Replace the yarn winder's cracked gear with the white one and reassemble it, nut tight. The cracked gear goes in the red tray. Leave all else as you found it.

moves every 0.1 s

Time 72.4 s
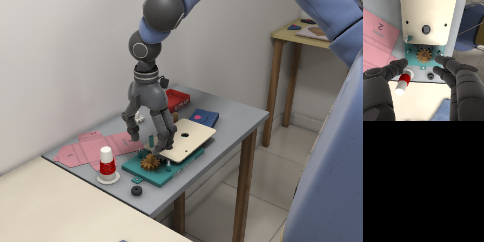C529 R479638470500600500580500440059t500452677i515534678m485533678e547508545

R500499498t500512500i500494500m500495500
Rt500512500i500495500m500495500
Rt500512500i500496500m500496500
Rt500508500i500499500m500499500
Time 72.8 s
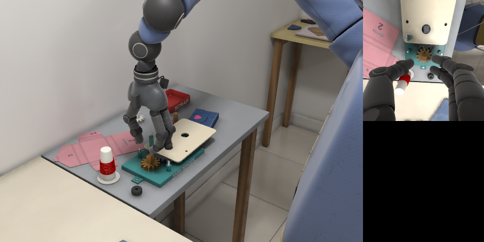C529 R479638470500600500580500440037t500467677i515527678m485527678e547508545

Rt500503499i500495499m500496499
Rt500503500i500499500m500499500
R500500499t500504499i500497499m500497499
R501506499t500509498i500495499m500494499
R501512498t500501500i500499500m500499500
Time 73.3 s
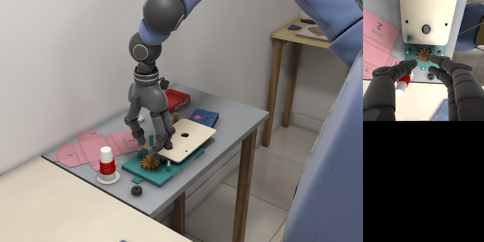C529 R479640470500600500580500440025t500475675i515523677m485522677e546509545

R501517498t500504499i500497499m500497499
R500519499500501500500t500498502i500503501m500504501
R500518499e492511503
R501514499t500498501e494508502
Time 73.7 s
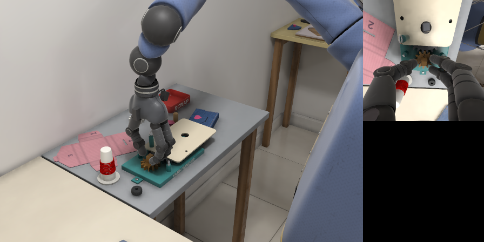C529 R479648470500600500579500439029t500473677i515524678m485525678e542513546

R501507499e497505501
Re499503502
R500499499
hold
Rt500504500i500496500m500496500
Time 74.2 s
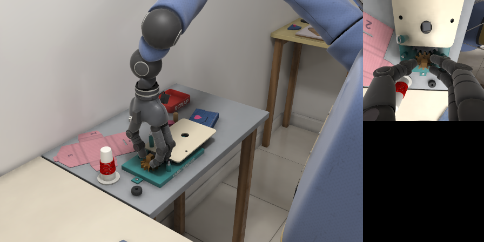C529 R479649470500600500579500439030t500473677i515525678m485525678e542514546

Rt500505500i500495500m500495500
Rt500505500i500495500m500495500
Rt500505500i500495500m500495500
Rt500505500i500495500m500495500
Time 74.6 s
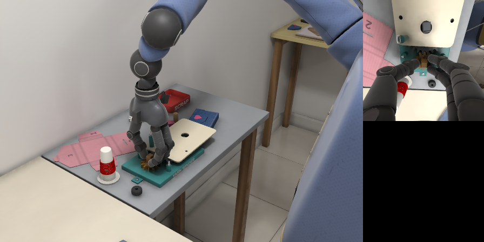C529 R479649470500600500579500439017t500480677i515519678m485519678e542514546

Rt500505500i500495500m500495500
Rt500505500i500495500m500495500
Rt500502500i500495500m500495500
Ri500499500m500499500
Rt500504499i500497499m500498499
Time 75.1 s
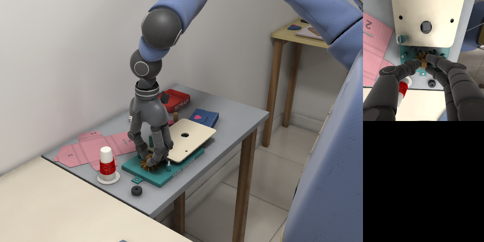C529 R479649470500600500579500439010t500483677i515516679m485515679e542514546

Rt500507497i500495498m500496498
Rt500509496i500494497m500494497
R500498499i500494497
R500494499t500508497i500493497m500494498
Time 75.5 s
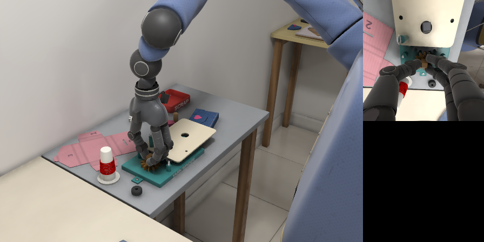C529 R479648470500600500579500439008t500485676i515515678m485514678e542514546

R500487499
R501479499
R500473499
R500470498e513484498
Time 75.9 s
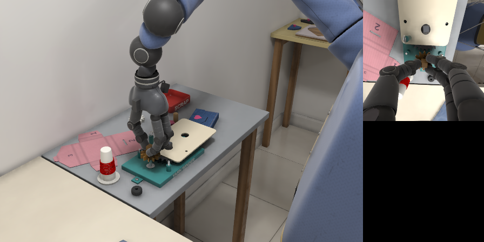C529 R479640470500600500579500439008t500484676i515515678m485514678e545510546

R500469500e515483498
R501467508500501500500e520484504
R502468519500503500500e524487511
R504479535500506500500e525494521
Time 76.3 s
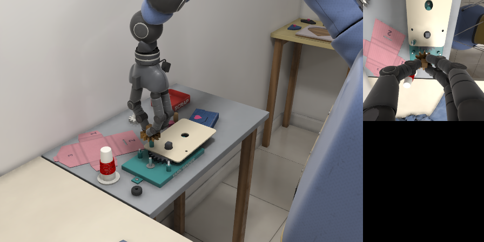C529 R480626475499600500577500437008t500485676i515515678m485514678e554503547

R506493547500508500500e525501528
R506503553500508500500
R506507554501508500500
R507509555501509499500
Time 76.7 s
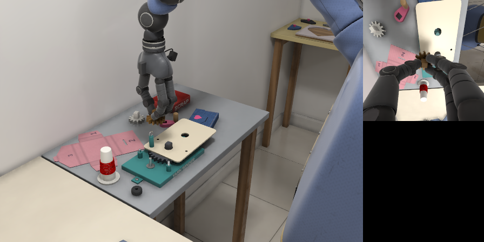C529 R482628498499600499569500428008t500484676i515515678m485514678e565505560

R507509555501509499500e523510528
R506508555501509500500e524510527
R506508555501509500500e524511526
R507509555501509500500e523512525
